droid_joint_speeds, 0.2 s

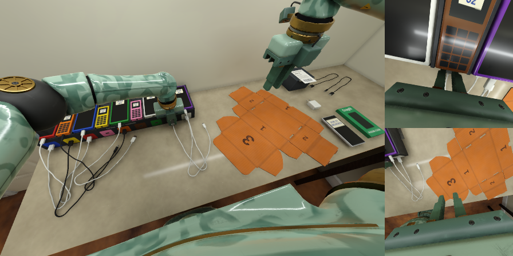R joints 127 71 -95 121 152 -128 97, 407 -327 1033, 0 -1 -100, 1 -100 1, 21. L joints 101 -1 -113 67 120 -80 89, 541 -30 793, 2 -1 -100, -1 -100 1, 15. Torso joints 245. Base. Camera 174 -20 1267, 54 -16 -83, -28 -96 0

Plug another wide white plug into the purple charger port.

[-0.01, 0.00, 0.00, -0.01, -0.01, 0.00, -0.01, 0.81, -0.02, -0.02, 0.01, -0.08, 0.02, -0.02, -0.05, 0.93, 0.000, 0.000, 0.000, 0.00]
